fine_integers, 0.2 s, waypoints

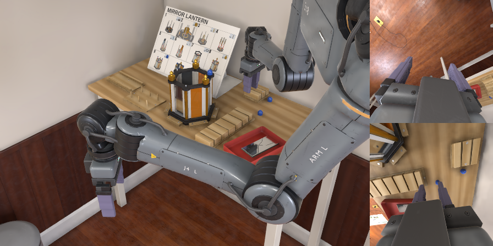R 119 -632 121, 2 -4 -100, -67 -75 2, 34. L 496 63 246, 0 0 -100, 0 -100 0, 94. Base. Camera 282 712 917, 6 -81 -58, -100 -5 -3
11885,-63165,12097,29016,-11059,492,3401,49579,6311,24647,31412,0,-6,9400,0,0,0

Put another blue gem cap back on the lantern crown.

8665,-62530,8506,29282,-11173,68,3401,49616,6290,24656,31416,0,-1,9400,-12,-2,1
